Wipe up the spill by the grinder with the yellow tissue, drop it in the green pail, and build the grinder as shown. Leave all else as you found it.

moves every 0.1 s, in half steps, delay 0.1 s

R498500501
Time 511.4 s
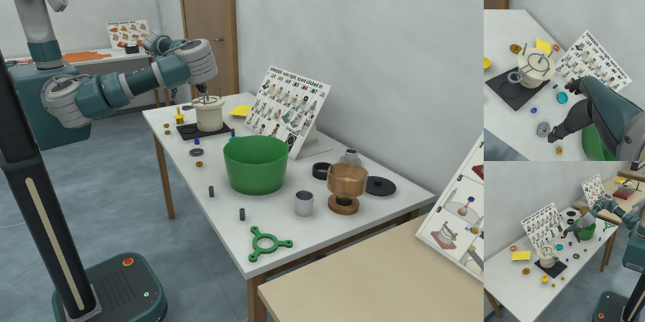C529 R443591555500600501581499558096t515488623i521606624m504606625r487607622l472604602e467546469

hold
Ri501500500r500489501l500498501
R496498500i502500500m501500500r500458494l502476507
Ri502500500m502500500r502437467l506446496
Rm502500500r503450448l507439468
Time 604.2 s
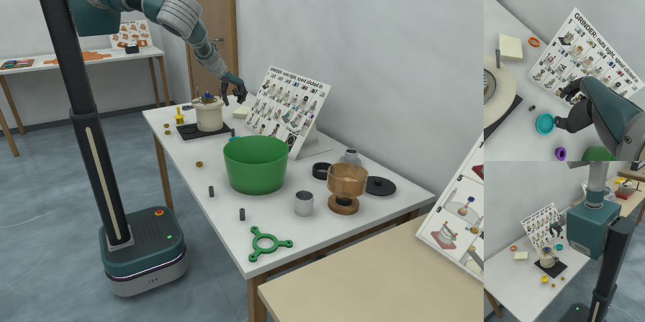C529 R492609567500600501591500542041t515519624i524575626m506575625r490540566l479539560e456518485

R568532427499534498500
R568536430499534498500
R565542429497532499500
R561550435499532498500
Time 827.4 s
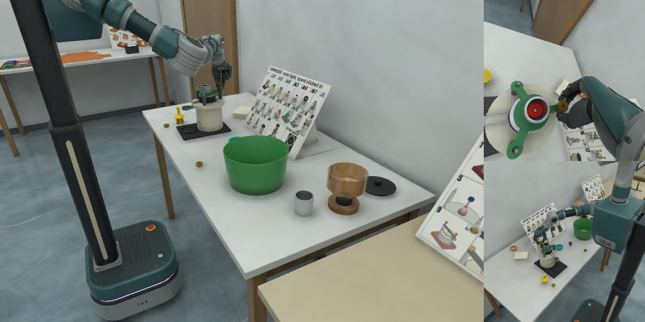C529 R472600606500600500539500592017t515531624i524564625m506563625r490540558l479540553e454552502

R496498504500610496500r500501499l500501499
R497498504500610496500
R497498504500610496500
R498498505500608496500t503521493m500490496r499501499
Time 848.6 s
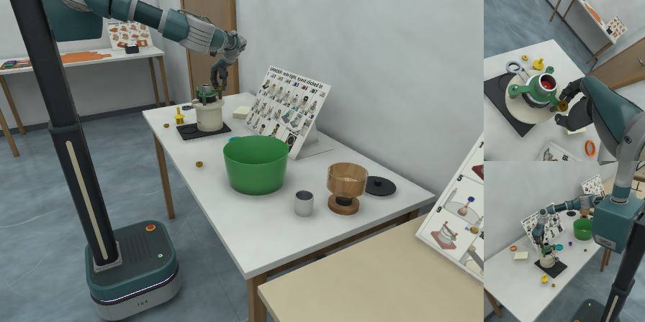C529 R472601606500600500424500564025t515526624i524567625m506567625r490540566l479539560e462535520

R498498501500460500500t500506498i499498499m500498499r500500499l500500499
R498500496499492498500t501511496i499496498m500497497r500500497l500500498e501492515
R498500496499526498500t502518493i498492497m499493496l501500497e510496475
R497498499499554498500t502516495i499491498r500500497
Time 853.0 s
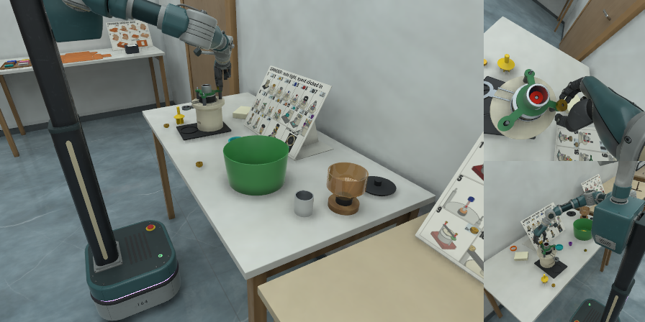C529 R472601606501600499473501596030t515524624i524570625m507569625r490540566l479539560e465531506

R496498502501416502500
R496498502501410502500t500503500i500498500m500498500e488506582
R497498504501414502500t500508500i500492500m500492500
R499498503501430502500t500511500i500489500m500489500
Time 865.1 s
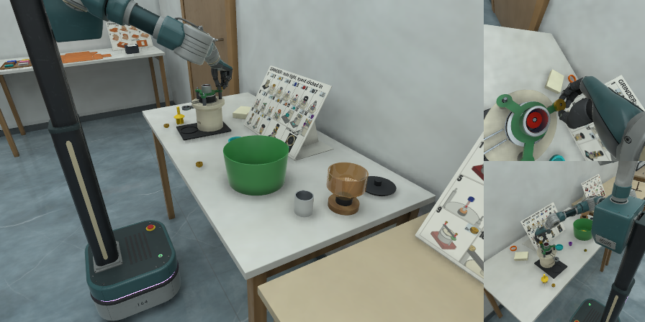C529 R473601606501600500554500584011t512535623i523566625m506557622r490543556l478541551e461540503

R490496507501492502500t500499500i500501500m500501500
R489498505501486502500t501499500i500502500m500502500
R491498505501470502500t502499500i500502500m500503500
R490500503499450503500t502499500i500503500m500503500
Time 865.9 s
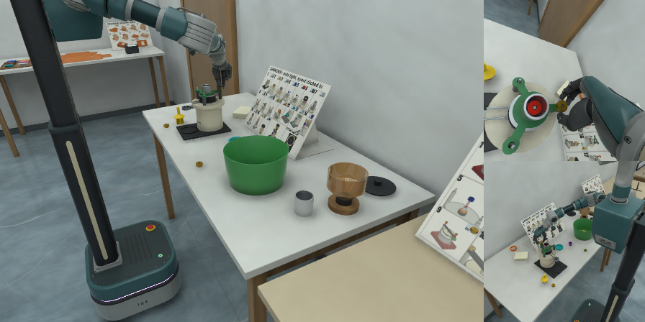C529 R472601607500600499503501600029t513525623i523572625m506567623r490541558l478540553e465530504

R500498500501432502500t501501501i501500500m501502501r500500507l501499506
R496498502501434502500t500507500i500495500m500493500
R496498502501440502500t500512500i500490500m500488500
R496500500501460502500i500489500m500489500
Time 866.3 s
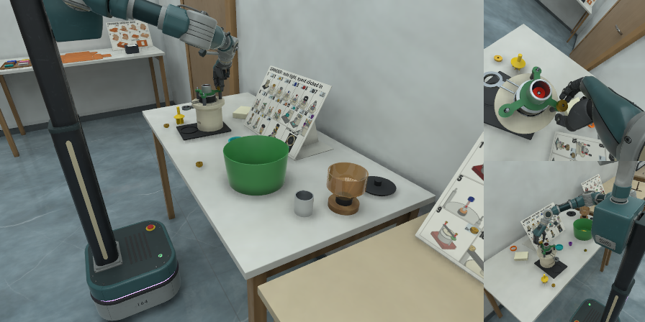C529 R472601606500600500457500590025t515527624i524569625m506567625r490540566l479539559e464532511

R496500500500486500500t500501500i500496500m500501500
Rt501507497i499499499m500497498r500500499
R499502498499506498500t502518493i498495497m499493496r500500497l500500497
R497500499500518500500t503526490i498489496m499487494l501500497e504494489
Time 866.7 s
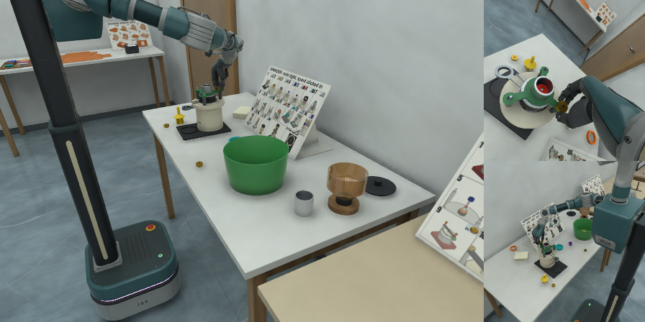C529 R472601606500600500447500585019t515531624i524565625m506565625r490541566l479539559e464533512

R496498500500532500500t502524491r500500497
R498498501499546498500i499488496m500486494r500500497l501501498
R498498501499556498500t505524491l500500498
R500498500501562497500r500500497l500500498
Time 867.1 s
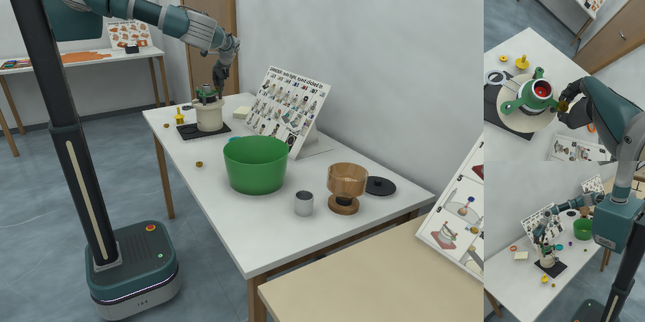C529 R472601606500600499471501596017t511532623i524563624m507565625r490540562l479540556e465530506

R500500500501564497500t509524491i497490497r500500497l500500498
R498498501499556498500
R498498501500548500500t511523491i497489497m499487495r500501497l500501498
R498498501500532500500
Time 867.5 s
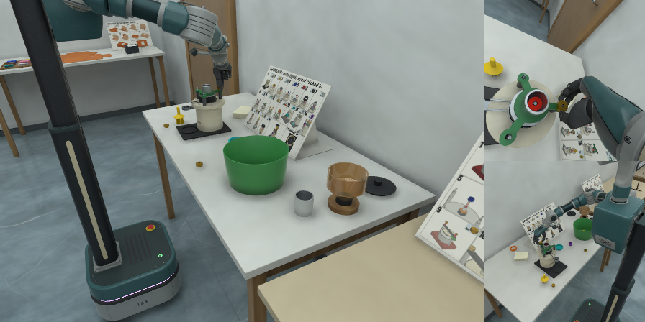C529 R472601606500600500511500599016t509533623i524564625m507563625r490540559l479540553e466529503

Rt513523491i497488496l500501498
hold
Rt514523491r500501499l500501499
hold
R498498501499510498500t515524491r499501499
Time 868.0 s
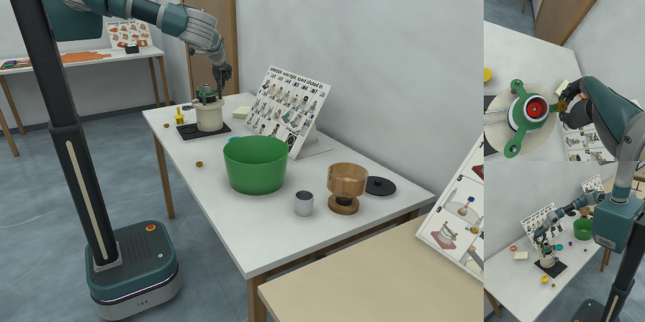C529 R472601606500600500521500598016t509533623i524564625m507563625r490542556l478541551e465530503

R496498502499522498500
R490498503500532500500i498485496m499493497r500501500
R488498504500538500500
R488498504500536500500t512523490i497484494m500498499r500501500
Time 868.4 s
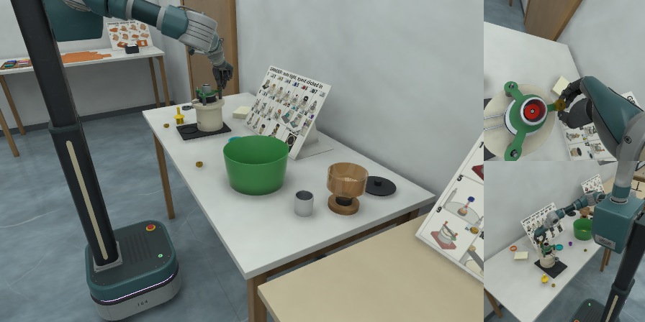C529 R473601606500600500537500593012t513534623i524566625m506556623r490542556l478542551e464533502

R489500505500530500500
R492500506500520500500e497508508
R488498508
hold
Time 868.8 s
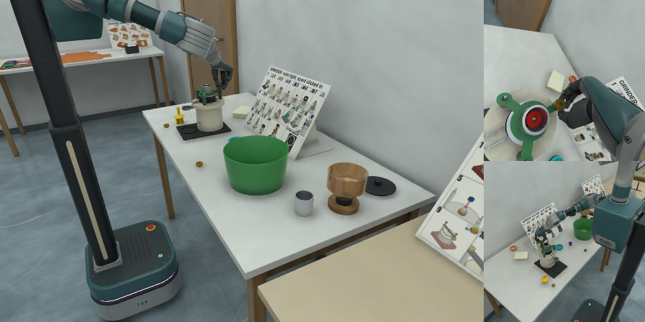C529 R473601605500600500553500585010t513535623i523566625m506556622r490543556l478542551e463535503

hold
Rt508514495i499490497m500499500
R488496508t501502500i500498500m499500500
R488490508t500499500i500501500m500501500
R488482508t501499500i500502500m500502500
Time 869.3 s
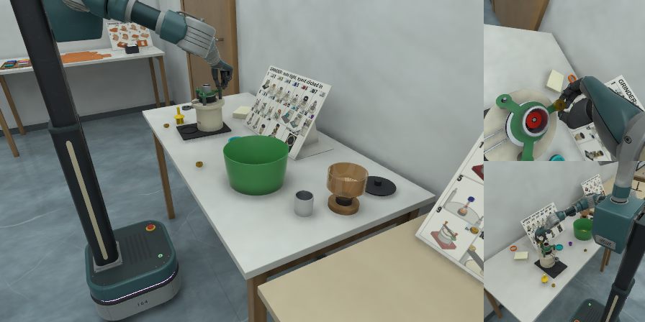C529 R473601606500600500554500584013t511533623i523566625m505556622r490543556l478542551e463535504

R489468505t502499500i500502500m501503500
R487452505t502503499i499500500m500499499
R476434506t501497499i500504500m500503499
R462428506500496500500t501489500i501510500m500513501r500500503l500499501
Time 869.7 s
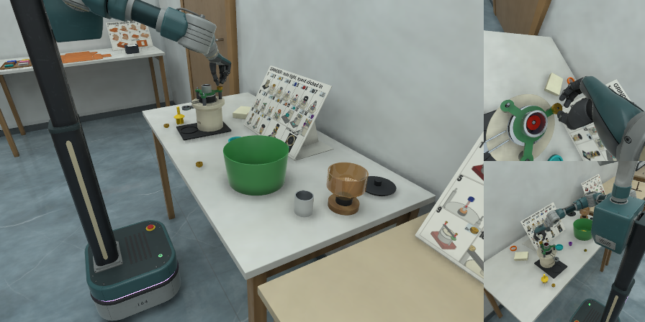C529 R470591607500600500553500585016t513532623i522568625m506558622r490543556l478542551e465532503

R437446508500482500500t502487501i501510500m500515502r500499504l501498505e510474502
R414474508498464501500i501505500m500512502r500496505l500498504e507480505
R403496509498448501500t501495501i501500500m500506502r500498506l500500504e504490507
R402508510500442500500i500498500r500500504l500499504e501496511
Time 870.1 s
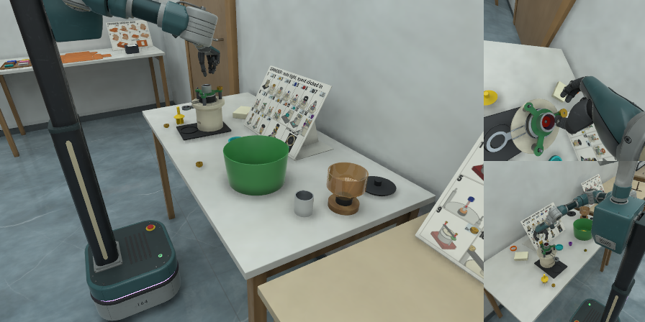C529 R457584608500600500537500593040t514520624i523577625m506574624r490540561l478540555e466528504

R404518510501440502500i500498500r500501503l501499504e502494517
R406522510499440503500r500500502e501496524
R406526510499440503500e499498534
R406530510501440502500
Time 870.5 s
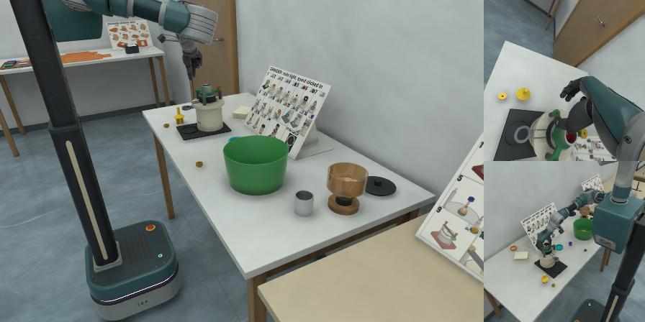C529 R435589610500600500489500599042t514518624i524575625m506575625r490541565l479539559e466527509

R411536509501440502500r500500501
R414544508500438500500
R421554509500438500500
R428562508501442502500
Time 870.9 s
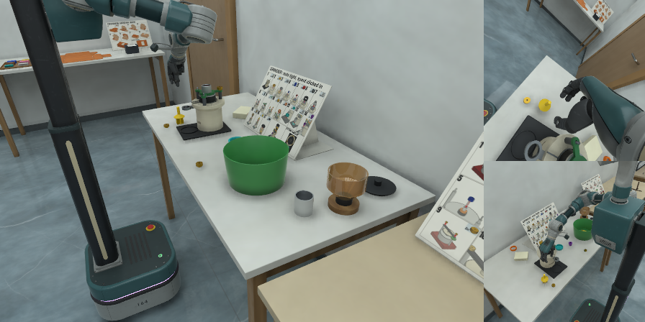C529 R417598612501600500447500585042t514518624i524575625m506575625r490541566l479539559e464529520

R437574505499456503500
R445584503500470500500e469544540
R458594501500484500500
R470600502
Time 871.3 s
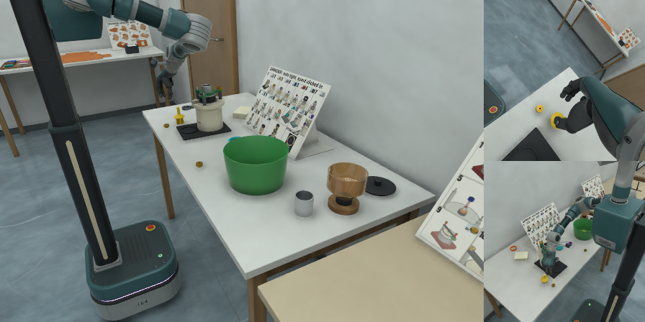C529 R407613613500600500429500570042t514518624i524575625m506575625r490541566l479539559e460535527

R482600500
R489592501
R495574498e471536508
R497552499
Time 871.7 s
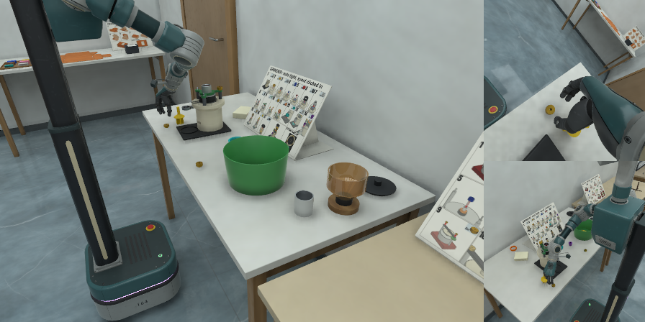C529 R404635613500600499428500570042t514518624i524575625m506575625r490541566l479539559e450549531

R500526500
hold
hold
hold
hold
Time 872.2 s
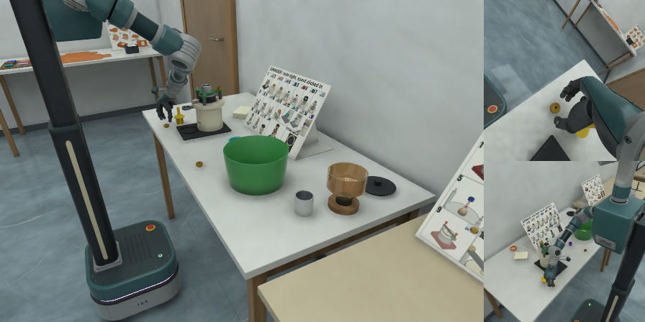C529 R404638613500600500428500570042t514518624i524575625m506575625r490541566l479539559e449551531

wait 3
R496516500
R492532502t501503500i500498500m500497500
R491538500t501504500i500499500m500498500
R496534502t501512498i500495499m500494498r500500498l500501499
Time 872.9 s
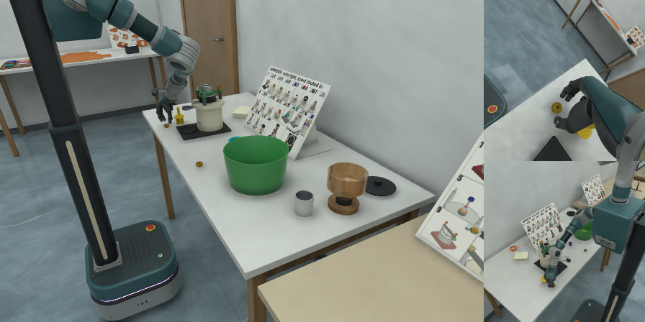C529 R403642613500600500428500570039t515520624i524574625m506574625r490541566l479539559e446554532

R498526501t500501500i500499500m500499500r500499500l500500501
R498518501t500508499i500495500m500495499r500500499l500500499
Rt500496501i500500501m500501501r500500501l500500501
Rt500496501
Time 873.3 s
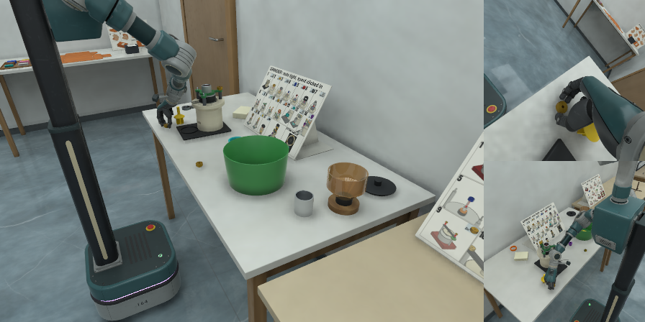C529 R403646613499600500428500570029t515526624i524570625m506569624r490540565l478539559e443556532

Ri500502501
R501510497t500495501i500503501m501503501
Rt499494501i500504501
Rt499494501m501503501
Rt499500501i500499501m500499501
Rt500503500i500496500m500496500
Rt500505500i500495500
Rt500506500i500494500m500495500
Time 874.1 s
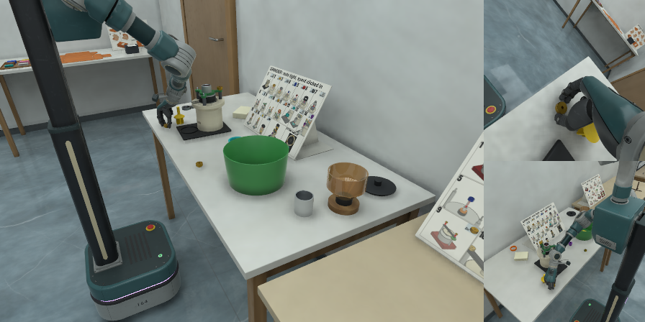C529 R403646614499600500428499570029t516524625i524568626m507568625r490540566l478539560e443556532

Rm500495501
Rt499506499i500493499m500495500
Rt499506499i500492499m500494500
Rt499502499i500492499m500499499
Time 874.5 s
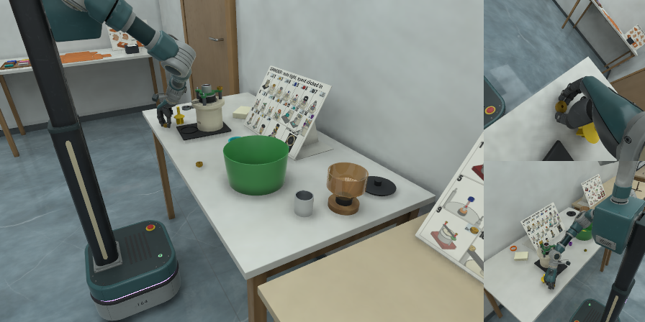C529 R403646614499600500428499570021t516528625i524565626m507563626r490540566l478539560e443556532

Rt500504499i499498499m500498499
Rt500511497i499496498m499496498r500500498l501500498
Rt502516496i498494498m499493498r500500497
R502510495499498498500t502516496i498492498l501500497
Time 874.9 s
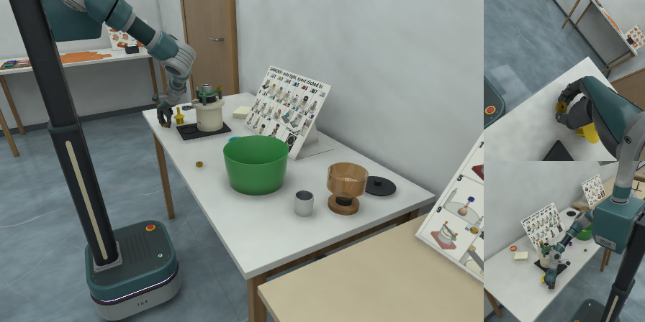C529 R403646614499600500428499570020t515528624i524564625m506563625r490540566l479539559e443556532

Rr500500497
Rm500494497r500500497l501500497
Rr500500497
hold
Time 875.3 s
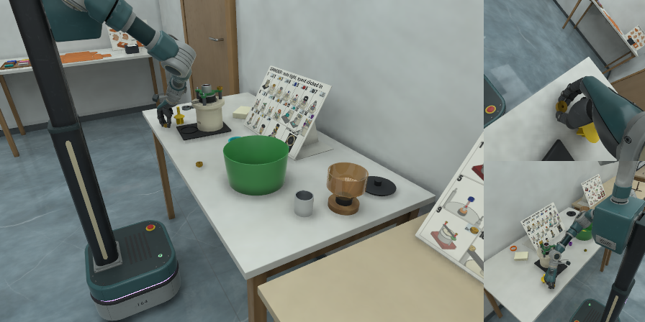C529 R403646614499600501428499569018t515530624i524564625m506562625r490540561l479539556e443556532

Rr500500497l500500498
hold
hold
Rr500501498l500501498
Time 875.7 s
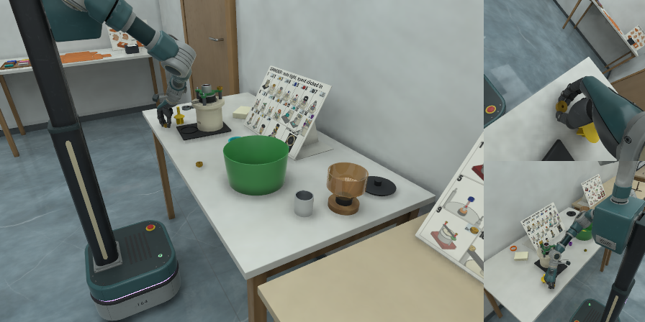C529 R403646614499600500428499569018t515530624i524564625m506562625r491540558l479540552e443556532

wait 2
R500488496499496498500r499501499l500501499
R503464496499490498500
R512430501500472500500e533458508
R521410498500454500500t501514496r500502499l500501500
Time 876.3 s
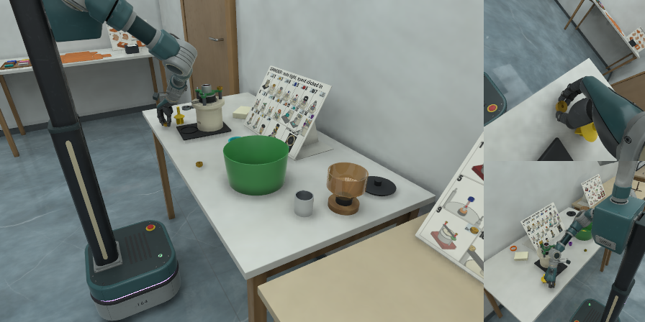C529 R404641613500600500424500565018t515530624i524564626m506562625r490541556l478541551e447552532

R538400499500442500500
R549400500498438501500
R561404501498438501500
R569408499499436503500e517444534
